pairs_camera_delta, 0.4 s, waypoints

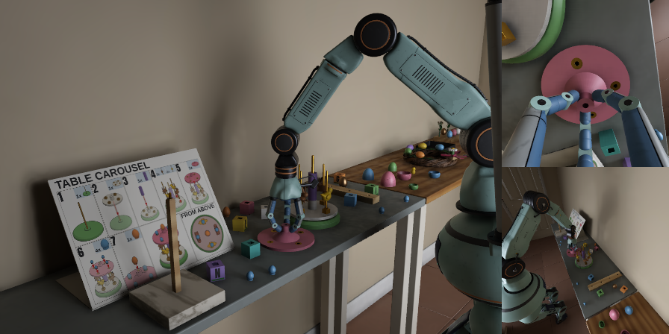R 100 168 1326, 2 96 26, -17 26 -95, 25, tips 0 -19 147, 18 10 147, -19 10 147. Base. Camera 1354, -2 -96 -26

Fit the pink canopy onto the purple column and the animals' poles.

position x=+0 y=+0 z=+0 grip=-20 thumb thumb_x=+0 thumb_y=+15 thumb_z=-7 index index_x=-18 index_y=-10 index_z=-10 middle middle_x=+17 middle_y=-10 middle_z=-9
